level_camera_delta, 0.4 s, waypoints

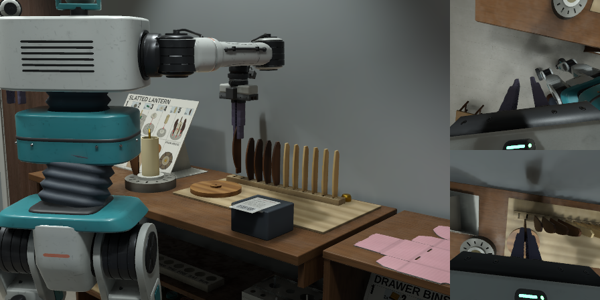R 45 309 1837, 1 100 0, 74 0 -68, 5. L -613 174 1658, 0 100 0, 92 0 -39, 30. Base. Camera 482, 0 19 98, 100 0 0

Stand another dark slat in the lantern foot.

R374479438499514501495 L500499500
